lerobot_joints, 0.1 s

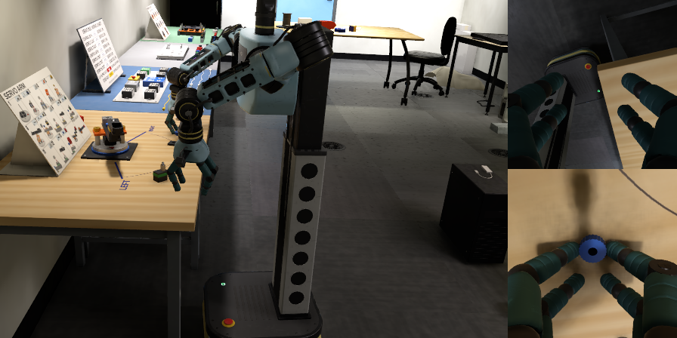R joints 84 92 -114 125 -112 69 -126, 316 -387 18, -2 -9 -100, 96 -27 0, 22, tips 18 -19 132, 19 20 132, -19 16 131, -19 -16 131. L joints 30 121 -55 123 115 -62 162, 280 437 136, -6 -17 -98, 94 -34 0, 54, tips 19 35 131, 19 -35 131, -19 -35 131, -19 35 131. Torso joints 700. Base. Camera 315 1659 674, -14 -92 -37, -99 13 6
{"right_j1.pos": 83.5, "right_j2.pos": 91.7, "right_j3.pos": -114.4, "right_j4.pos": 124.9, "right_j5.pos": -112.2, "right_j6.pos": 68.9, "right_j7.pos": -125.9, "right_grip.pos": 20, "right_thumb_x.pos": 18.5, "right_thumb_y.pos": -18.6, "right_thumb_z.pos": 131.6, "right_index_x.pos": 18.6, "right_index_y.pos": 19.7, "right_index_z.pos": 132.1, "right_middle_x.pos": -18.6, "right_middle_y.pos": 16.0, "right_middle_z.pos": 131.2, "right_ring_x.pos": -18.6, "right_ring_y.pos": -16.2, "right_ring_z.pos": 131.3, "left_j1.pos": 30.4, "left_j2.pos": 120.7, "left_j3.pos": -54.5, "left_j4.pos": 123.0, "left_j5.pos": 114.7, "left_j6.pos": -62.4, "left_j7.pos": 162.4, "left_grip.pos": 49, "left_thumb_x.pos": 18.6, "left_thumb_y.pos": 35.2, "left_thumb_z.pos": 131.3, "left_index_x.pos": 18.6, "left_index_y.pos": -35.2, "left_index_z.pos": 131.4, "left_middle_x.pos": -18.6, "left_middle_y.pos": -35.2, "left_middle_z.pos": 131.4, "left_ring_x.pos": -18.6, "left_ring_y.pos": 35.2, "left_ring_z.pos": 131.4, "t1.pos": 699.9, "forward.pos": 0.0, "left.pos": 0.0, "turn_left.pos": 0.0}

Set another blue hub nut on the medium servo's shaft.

{"right_j1.pos": 83.5, "right_j2.pos": 91.7, "right_j3.pos": -114.4, "right_j4.pos": 124.8, "right_j5.pos": -112.2, "right_j6.pos": 68.9, "right_j7.pos": -125.9, "right_grip.pos": 6, "right_thumb_x.pos": 18.5, "right_thumb_y.pos": -12.6, "right_thumb_z.pos": 128.6, "right_index_x.pos": 18.6, "right_index_y.pos": 7.7, "right_index_z.pos": 127.0, "right_middle_x.pos": -18.6, "right_middle_y.pos": 8.0, "right_middle_z.pos": 127.1, "right_ring_x.pos": -18.6, "right_ring_y.pos": -8.2, "right_ring_z.pos": 127.3, "left_j1.pos": 30.4, "left_j2.pos": 120.7, "left_j3.pos": -54.5, "left_j4.pos": 123.0, "left_j5.pos": 114.7, "left_j6.pos": -62.4, "left_j7.pos": 162.4, "left_grip.pos": 49, "left_thumb_x.pos": 18.6, "left_thumb_y.pos": 34.6, "left_thumb_z.pos": 131.5, "left_index_x.pos": 18.6, "left_index_y.pos": -35.3, "left_index_z.pos": 131.5, "left_middle_x.pos": -18.6, "left_middle_y.pos": -35.3, "left_middle_z.pos": 131.5, "left_ring_x.pos": -18.6, "left_ring_y.pos": 35.3, "left_ring_z.pos": 131.5, "t1.pos": 699.9, "forward.pos": 0.1, "left.pos": -0.1, "turn_left.pos": 0.0}
